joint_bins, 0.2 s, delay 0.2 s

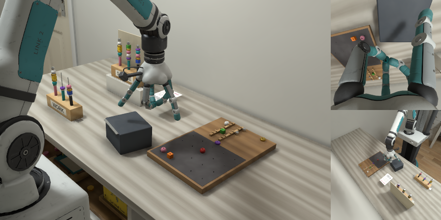R joints -16 22 104 -1 53 -5, 562 139 132, 1 -1 -100, 93 36 1, 11, tips 0 -13 131, 98 -32 141, 8 11 131, -8 11 131, -90 -29 145. Torso joints 615. Base. Camera -111 -565 622, 64 62 -46, 71 -70 3

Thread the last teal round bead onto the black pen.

106 126 126 128 131 163 0 128 128 128 128 128 128 128 128 128 128 128 128 128 128 128 128 128 128 128
